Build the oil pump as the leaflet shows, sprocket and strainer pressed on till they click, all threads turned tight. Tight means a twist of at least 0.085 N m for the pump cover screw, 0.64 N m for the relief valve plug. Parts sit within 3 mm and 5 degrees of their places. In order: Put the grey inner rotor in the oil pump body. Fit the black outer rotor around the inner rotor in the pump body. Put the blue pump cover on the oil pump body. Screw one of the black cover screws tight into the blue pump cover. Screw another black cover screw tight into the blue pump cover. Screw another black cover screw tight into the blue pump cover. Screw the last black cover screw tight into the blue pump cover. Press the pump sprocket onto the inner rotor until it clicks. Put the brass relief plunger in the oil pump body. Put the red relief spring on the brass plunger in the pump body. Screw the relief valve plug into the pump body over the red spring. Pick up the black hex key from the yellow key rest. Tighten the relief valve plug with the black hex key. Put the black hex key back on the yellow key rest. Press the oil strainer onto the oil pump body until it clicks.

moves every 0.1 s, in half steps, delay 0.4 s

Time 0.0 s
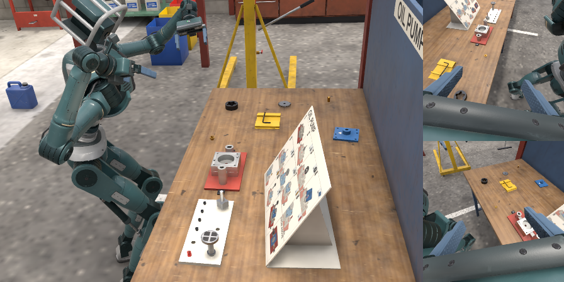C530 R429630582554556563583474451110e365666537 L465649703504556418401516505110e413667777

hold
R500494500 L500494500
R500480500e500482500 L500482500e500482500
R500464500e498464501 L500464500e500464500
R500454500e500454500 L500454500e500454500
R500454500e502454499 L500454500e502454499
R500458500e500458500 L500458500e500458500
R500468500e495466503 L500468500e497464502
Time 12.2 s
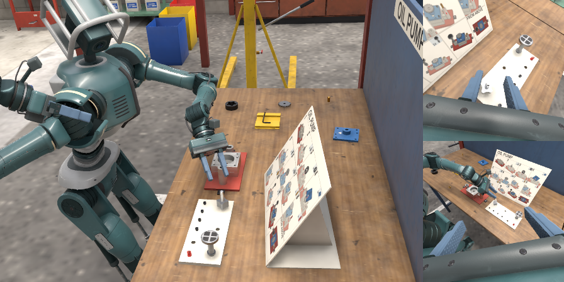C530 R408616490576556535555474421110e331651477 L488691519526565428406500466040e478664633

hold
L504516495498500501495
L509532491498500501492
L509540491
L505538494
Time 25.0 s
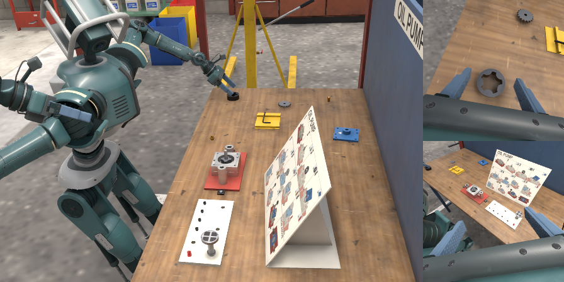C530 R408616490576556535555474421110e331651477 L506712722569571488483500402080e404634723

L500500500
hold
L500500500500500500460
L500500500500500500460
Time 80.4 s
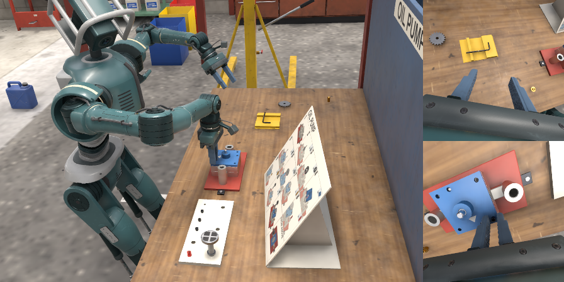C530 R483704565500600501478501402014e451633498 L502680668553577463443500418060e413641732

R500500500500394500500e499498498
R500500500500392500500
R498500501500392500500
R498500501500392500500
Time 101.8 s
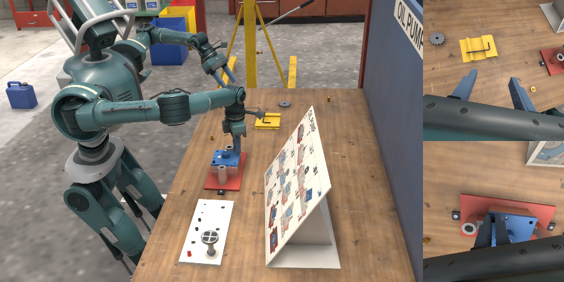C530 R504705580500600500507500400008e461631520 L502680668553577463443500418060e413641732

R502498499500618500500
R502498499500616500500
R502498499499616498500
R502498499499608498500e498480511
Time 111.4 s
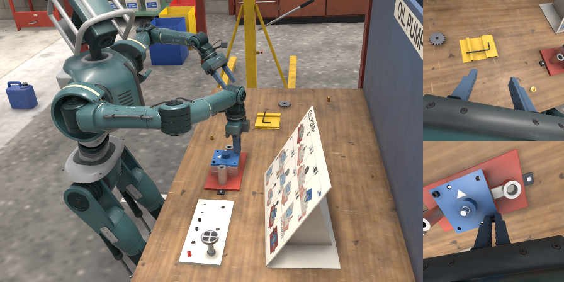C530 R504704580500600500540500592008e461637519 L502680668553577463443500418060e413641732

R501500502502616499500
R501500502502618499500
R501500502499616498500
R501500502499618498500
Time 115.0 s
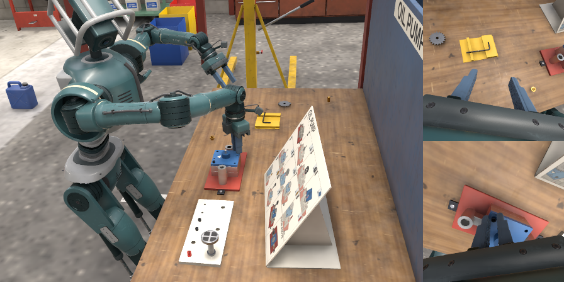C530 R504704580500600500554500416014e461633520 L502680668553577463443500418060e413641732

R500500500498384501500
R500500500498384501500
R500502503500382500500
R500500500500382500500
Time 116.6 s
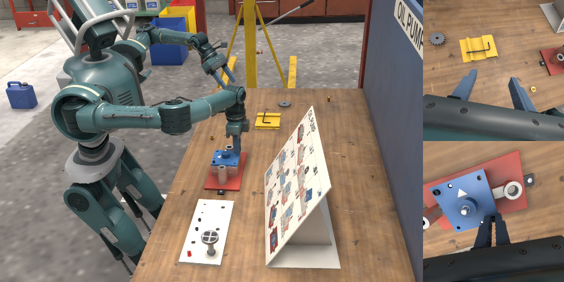C530 R504704580500600501536500593008e461637519 L502680668553577463443500418060e413641732

R501500502499612498500
R501500502502610499500
R501500502502612499500e500486503
R501500502500610497500
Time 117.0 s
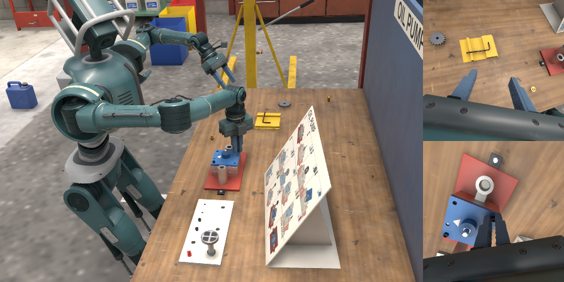C530 R504704580500600501594500534008e461636519 L502680668553577463443500418060e413642732

R501500502499612498500
R501498502500610500500
R501498502502610499500
R501498502500612497500
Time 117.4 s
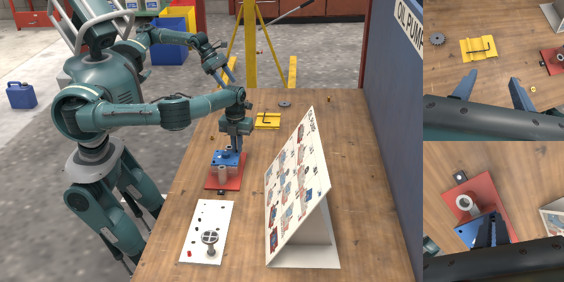C530 R504705580500600501588500452008e461634519 L502680668553577463443500418060e413642732

R503498500500612497500
R503498500502610499500e499482506
R503498500502612499500
R503498500499612498500
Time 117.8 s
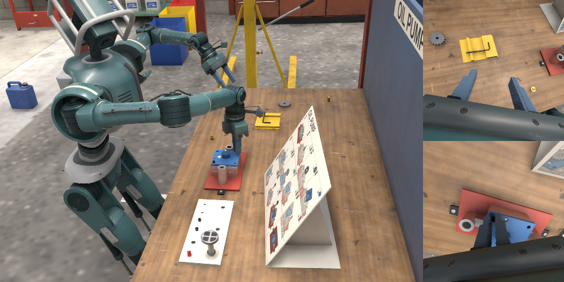C530 R503705580500600500522500402008e461632520 L502680668553577463443500418060e413642732

R502498499499610498500
R502498499500612497500
R502498499502612499500
R502498499500602500500
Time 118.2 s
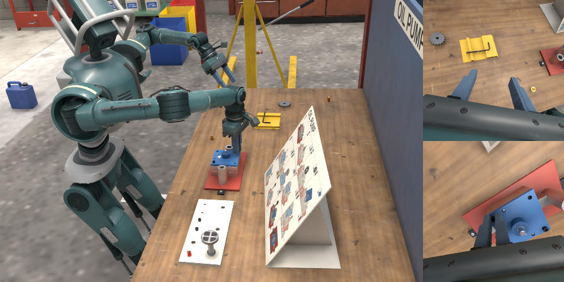C530 R503705580500600501442500419008e461629521 L502680668553577463443500418060e413642732

R502498499500564500500
hold
R502498499499506498500
hold
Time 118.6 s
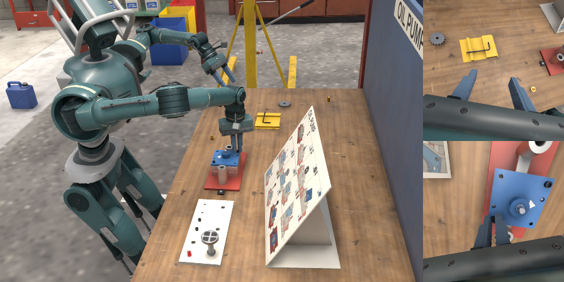C530 R504705580500600501401500489008e461627522 L502680668553577463443500418060e413642732

R502498499500500500500
hold
hold
R502498499500500500511
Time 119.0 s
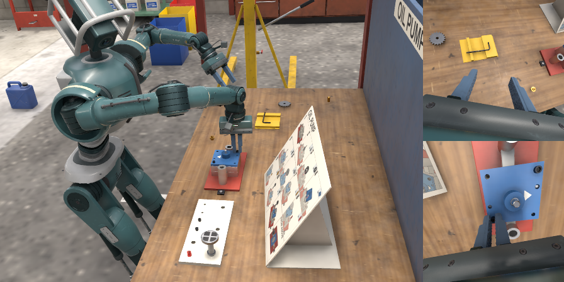C530 R504705580500600500400500508009e461626523 L502680668553577463443500418060e413642732

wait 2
R498500501
R498496501
R498478501
R498458497500494500500
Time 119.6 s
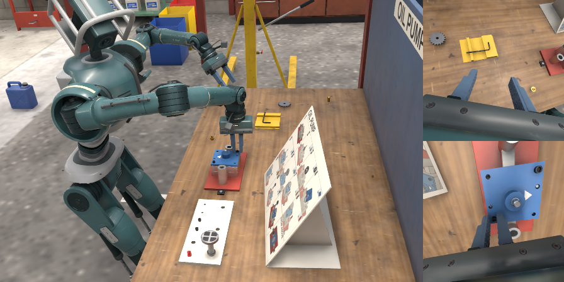C530 R504704580500600501400500508018e461625523 L502680668553577463443500418060e413642732

R491452480500466500500
R481460459500436500503
R477478446498416501500
R475496440498406501500
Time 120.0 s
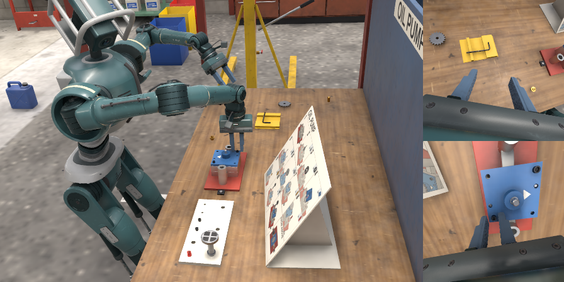C530 R504702580500600501400500508020e460624523 L502680668553577463443500418060e413642732

R474506438500400503500
R474510438500398503500
R472510439501400502500e468506444
R472510439501402502503e467508445
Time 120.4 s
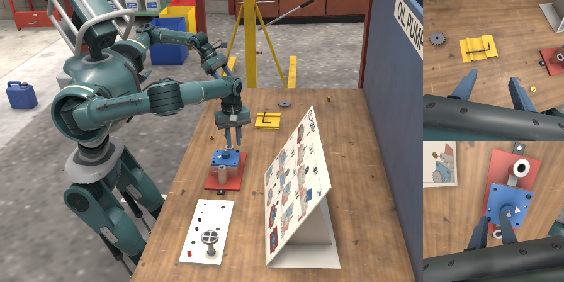C530 R500694572501600500406501466023e456621514 L502680668553577463443500418060e413642732

R474510438498402501500e465514446
R474512438498402501500e460514447
R474512438500400500500e461516452
R473510441501400502500e456512451
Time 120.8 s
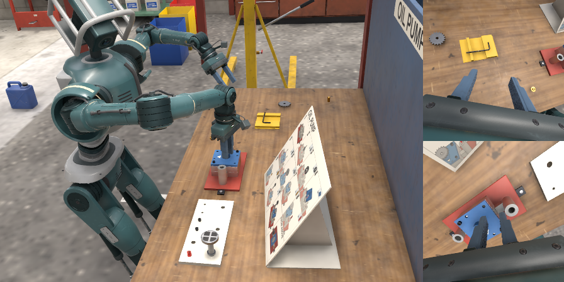C530 R494696559500600500455500411023e450623500 L502680668553577463443500418060e413642732

R473510441500402503500
R475510440498402501503
R474510438500400500500
R474510438501400502500
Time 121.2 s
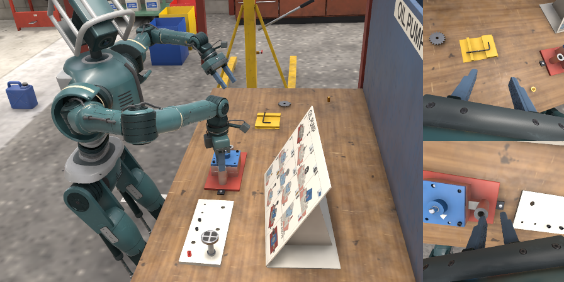C530 R489698545501600500529500404026e441626488 L502680668553577463443500418060e413641732

R474512438501400502500
R473512441500400500500e447506469
R472510439500400500500
R475510440498400501503
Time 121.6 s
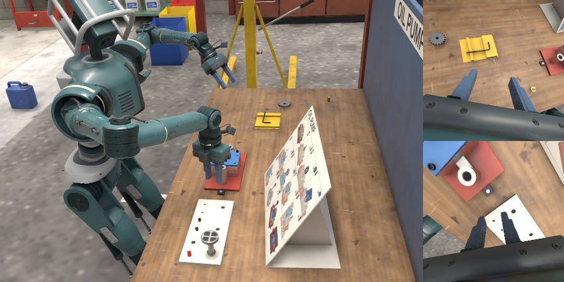C530 R483700531501600500586499450029e431630479 L502680668553577463443500418060e413641732

R477512443498408501500
R478514447501416502500
R482518464501440502500
R491520480498464501500
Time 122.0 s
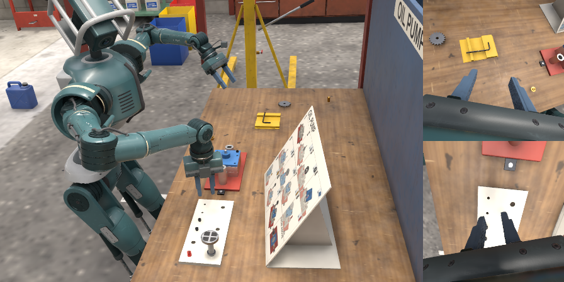C530 R477703517501600500597499524029e418632471 L502680668553577463443500418060e413641732

R497514492498484501500
R500506497500496500500
hold
hold
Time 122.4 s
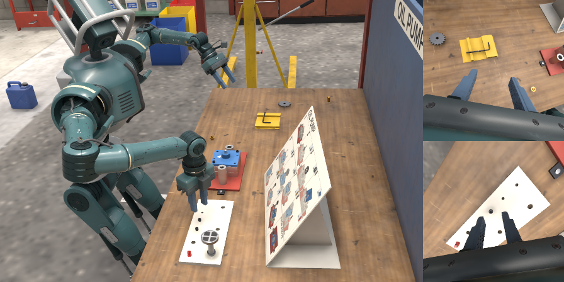C530 R472706506500600501567499574032e409636467 L502680668553577463443500418060e413641732

R500518500500500500494
R500536500500500500492
R500540500
R500532500
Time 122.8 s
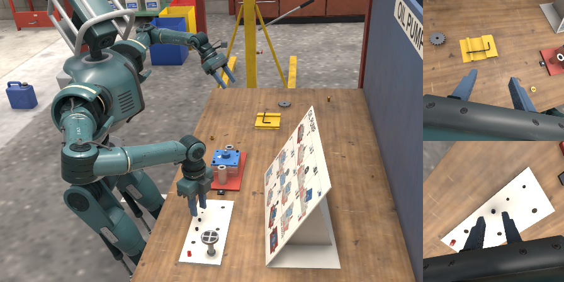C530 R472708505500600500561500579032e408637467 L502680668553577463443500418060e413641732

R500518500
hold
hold
R500500500500500500476
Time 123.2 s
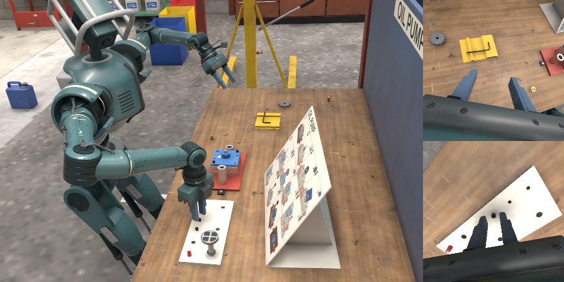C530 R472714505500600500561500579024e409638468 L502680668553577463443500418060e413641732

hold
hold
hold
hold
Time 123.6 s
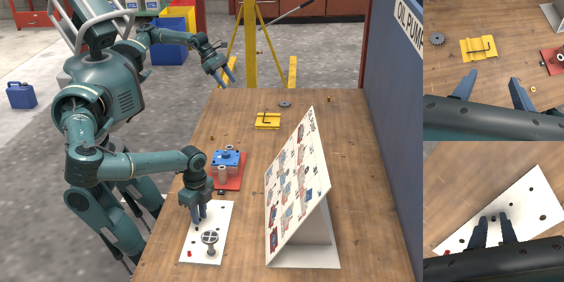C530 R472716505500600500561500579024e410639468 L502680668553577463443500418060e413641732

hold
R500478503500498500500e493488497
R502456510502494499500e494482499
R509452540500478500500e516478506
R513456574500460500500e548478520
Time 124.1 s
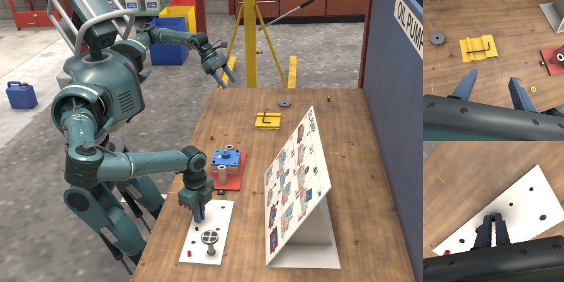C530 R472716505500600500561500579009e410639468 L502680668553577463443500418060e413641732

R518464595500448500500
R518474599500444500500
R519476604500440500500
R519476604500440500500
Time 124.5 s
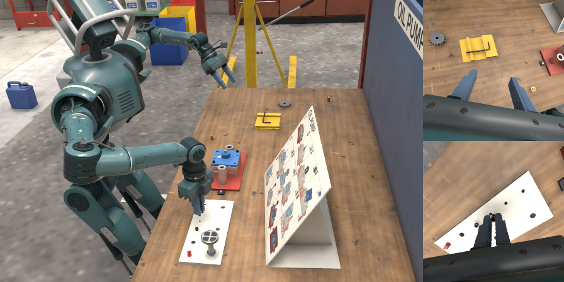C530 R473709509501600501555499584009e411636468 L502680668553577463443500418060e413641732

R519478604500442500500e575478558
R517478605500442500500
R520476606502442499500
R520478606502442499500
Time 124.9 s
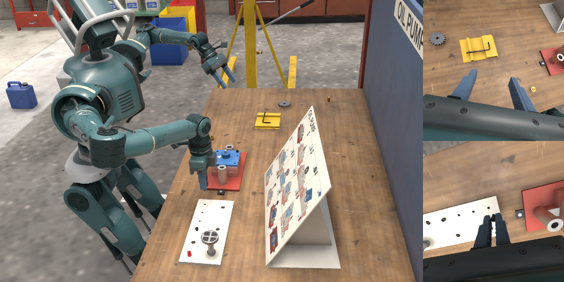C530 R477702531501600500515500599009e427632476 L502680668553577464443500418060e413641732

R520478606500440500500
R519480604500442500500
R519492597500446500500e545498578
R516506582500452500500e536502572
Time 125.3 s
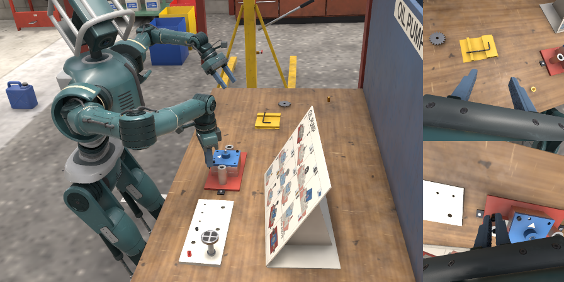C530 R480697554501600500471500596009e443628490 L502680668553577464443500418060e413642732

R508522550502472499500
R503532518502490499500
R500524500
hold
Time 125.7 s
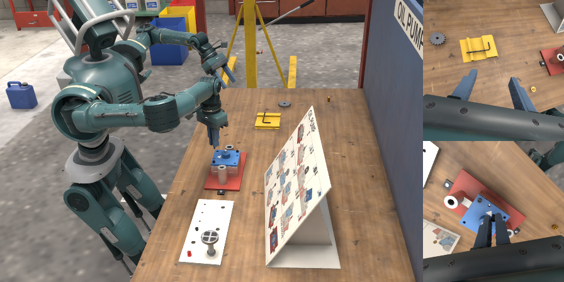C530 R484693577500600500432500574009e456627508 L502680668553577464443500418060e413642732

hold
hold
hold
R502504499
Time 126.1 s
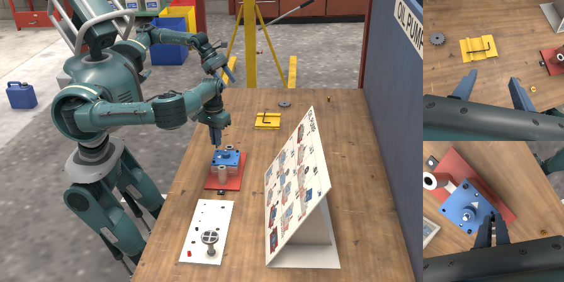C530 R486698584500600501423500564009e459630514 L502680668553577463443500418060e413642732

R503508498
R502510496501500502500
R500508497
R500508500
R500506500
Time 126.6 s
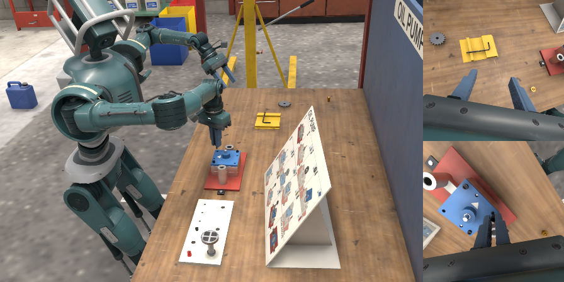C530 R486699584501600501423500564009e459630514 L502680668553577463443500418060e413642732

R500506500
R500506500
R500508500
R500508500
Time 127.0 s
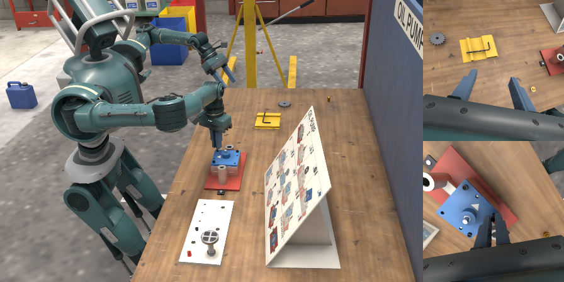C530 R486701583500600501423499564009e459631513 L502680668553577463443500418060e413642732

R500508500
R500508500
R500506500
hold
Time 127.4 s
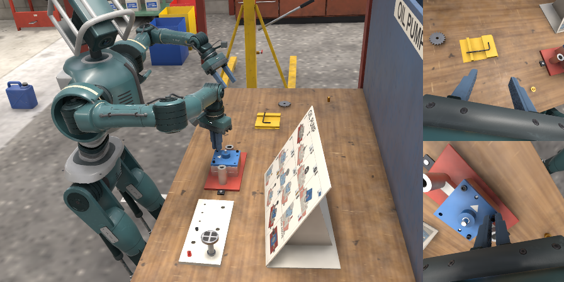C530 R486702583500600501423499564009e459632514 L502680668553577463443500418060e413642732

hold
R500502500498548501500
R500502500498596501500
R500502500500612500500e500488503
R500502500500614500500
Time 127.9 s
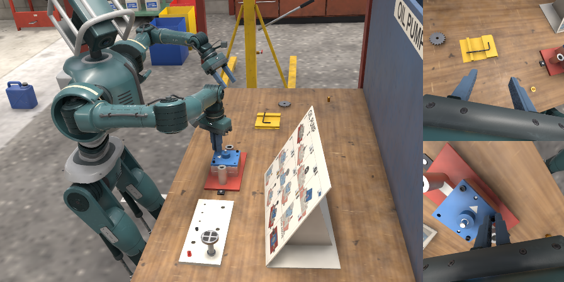C530 R486703583500600501423499564009e459633514 L502680668553577463443500418060e413642732

R500502500500614500500
R500502500500614500500
R500502500500614500500e500486507
R500502500500614500500
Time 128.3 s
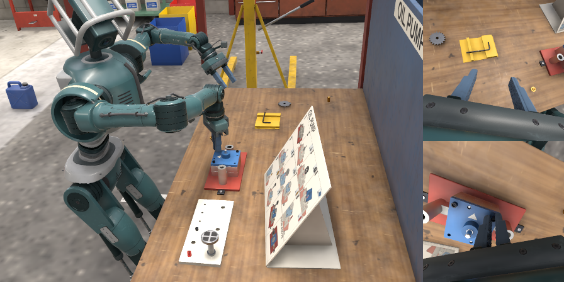C530 R486704583500600501470499595009e459632514 L502680668553577463443500418060e413641732

R500502500500614500500
R500502500500614500500
R500502500500614500500
R500502500498614501500e501484512
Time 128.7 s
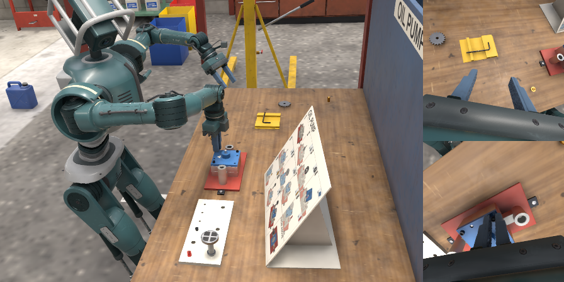C530 R486704583500600501553499585009e459629515 L502680668553577463443500418060e413641732

R500502500498614501500
R502502499500612500500
R502502499500614500500
R502502499499614498500e499484508
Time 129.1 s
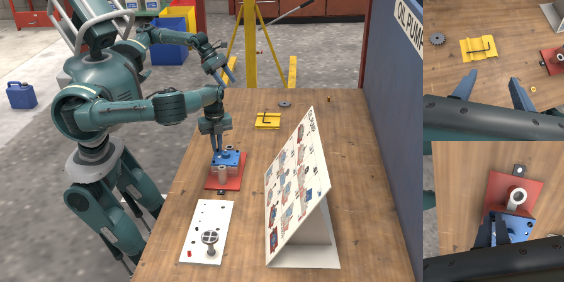C530 R486704583500600501599500514009e459627515 L502680668553577463443500418060e413641732

R502502499499614498500
R502502499500614500500e498480511
R502502499500612500500
R502502499499614498500
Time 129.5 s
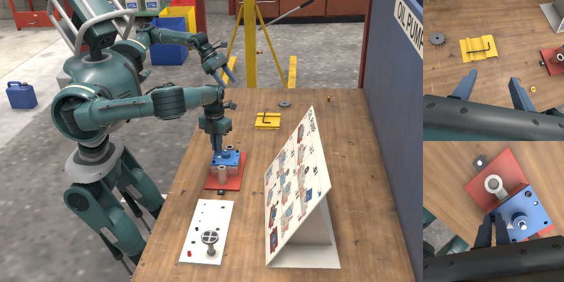C530 R486704583499600501575501434009e459624517 L502680668553577463443500418060e413641732

R502502499500616500500
R502502499498614501500e497478517
R502502499498614501500
R503500498499612498500
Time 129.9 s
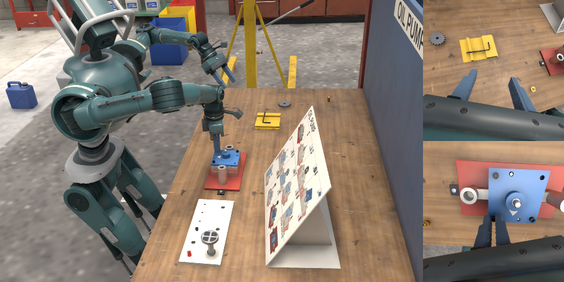C530 R486704583500600501499501400009e458620519 L502680668553577463443500418060e413641732

R503500498499614498500
R503500498500608500500
R503500498500568500500
hold
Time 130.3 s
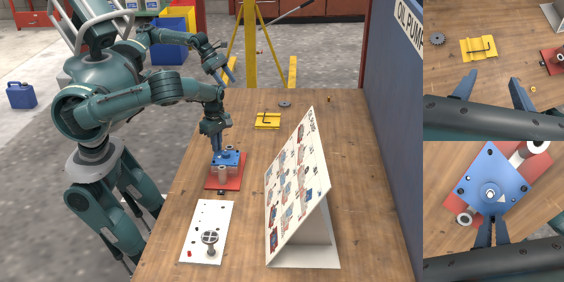C530 R486704583500600501423500437009e457615522 L502680668553577463443500418060e413642732

hold
hold
R500500500500500500500
hold
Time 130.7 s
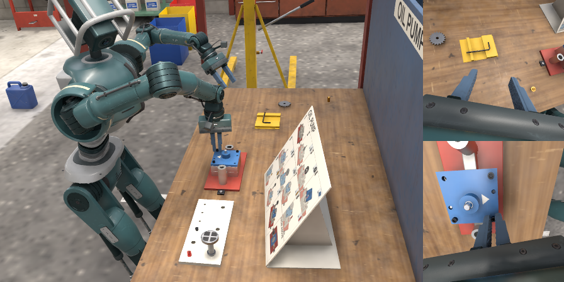C530 R486704584500600501400500503009e456611524 L502680668553577463443500418060e413642732

hold
hold
R502500499498450501510
R503500498498402501506
R502502499500386500500
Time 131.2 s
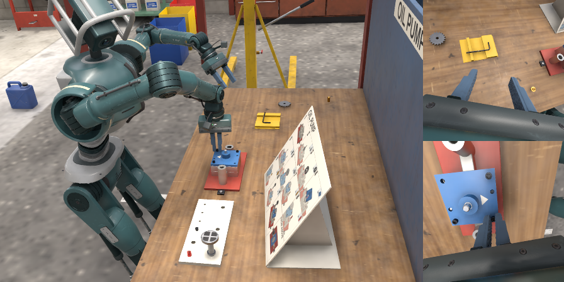C530 R486704583500600501400500505009e456611525 L502680668553577463443500418060e413642732

R500502500502386499500
R500500500500386500500
R500500500500384500500
R500500500500386500500
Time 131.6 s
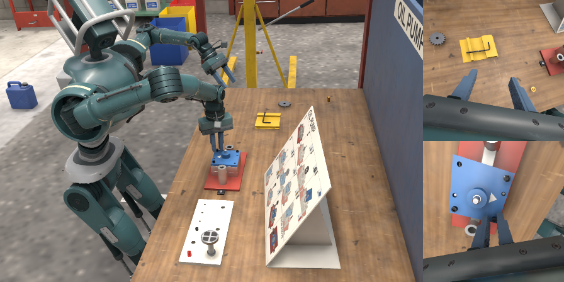C530 R486704583499600500409500459015e457614523 L502680668553577463443500418060e413642732

R500500500500386500500e501514492
R498500501500388500500
R500500500500386500500
R500502500501384502500
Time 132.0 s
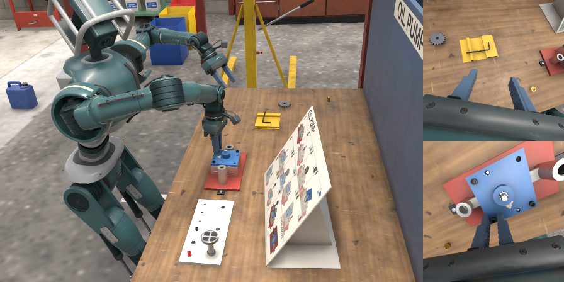C530 R486704583500600500474500404015e458619519 L502680668553577463443500418060e413642732

R500502500500386500500
R501500502502386499500
R500500500500386500500e500506497
R500500500500386500500
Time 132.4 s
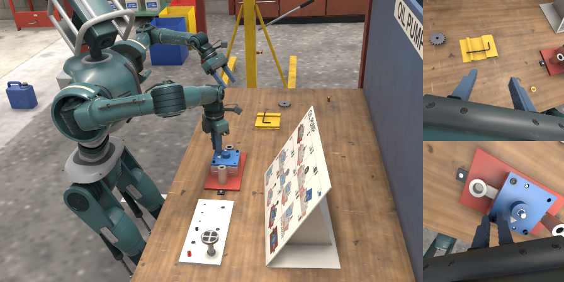C530 R486704583500600500557500418015e459623518 L502680668553577463443500418060e413642732

R498500501500384500500
R500500500501384502500
R500500500500386500500
R500500500500386500500
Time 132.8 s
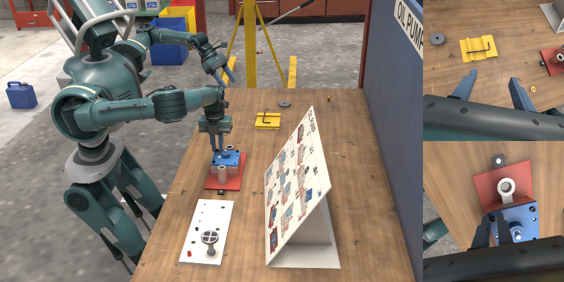C530 R486704583500600500599500490015e459626516 L502680668553577463443500418060e413642732

R500502500498386501500
R500500500500386500500e501504502
R500500500500386500500
R500500500500386500500
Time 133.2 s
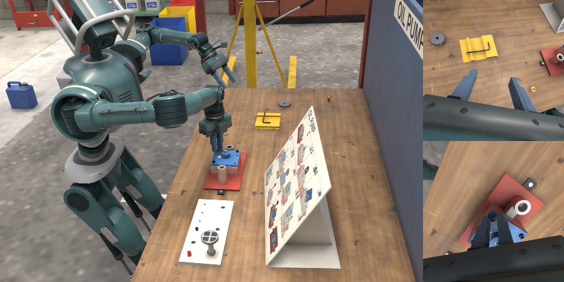C530 R486704583500600501571499570015e459629515 L502680668553577463443500418060e413642732

R500500500500402500485
R500500500500484500500
R500500500500570500500
R502500499500610500500e500488503
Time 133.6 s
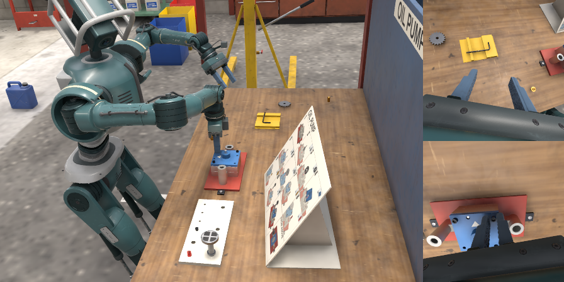C530 R486704583500600501492499600015e459631514 L502680668553577463443500418060e413642732

R500500500500616500500
R500500500500616500500
R500500500500616500500e500486507
R500500500500618500500
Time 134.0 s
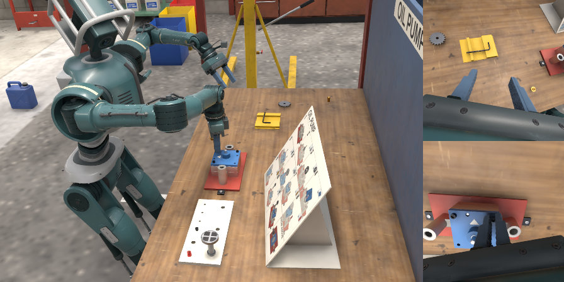C530 R486704583500600501500499600009e459632514 L502680668553577463443500418060e413642732

R500500500500618500500
R502500499500618500500
R503500500500616500500e499486506
R503500500500614500500
